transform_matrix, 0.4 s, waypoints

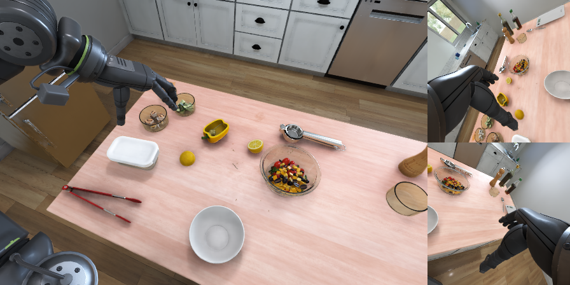R 347 36 1257, 0 0 -100, 100 0 0, 81, tips 13 -10 103, 18 89 104, 3 90 105, -11 90 102, -24 88 86. L 290 419 1350, 0 0 -100, -100 0 0, 81, tips 13 10 103, 18 -89 104, 3 -90 105, -11 -90 102, -24 -88 86. Camera 299 104 1651, 21 54 -81, 92 -39 -3
right matrix: -0.001 1.000 -0.002 0.347 1.000 0.001 -0.003 0.036 -0.003 -0.002 -1.000 1.257; gripper: 0.081; thumb: 0.013 -0.010 0.103; index: 0.018 0.089 0.104; middle: 0.003 0.090 0.105; ring: -0.011 0.090 0.102; little: -0.024 0.088 0.086
left matrix: 0.001 -1.000 -0.001 0.290 -1.000 -0.001 -0.002 0.419 0.002 0.001 -1.000 1.350; gripper: 0.081; thumb: 0.013 0.010 0.103; index: 0.018 -0.089 0.104; middle: 0.003 -0.090 0.105; ring: -0.011 -0.090 0.102; little: -0.024 -0.088 0.086

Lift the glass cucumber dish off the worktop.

right matrix: -0.001 1.000 -0.001 0.346 1.000 0.001 -0.001 0.036 -0.001 -0.001 -1.000 1.218
left matrix: 0.001 -1.000 -0.001 0.289 -1.000 -0.001 -0.001 0.418 0.001 0.001 -1.000 1.310
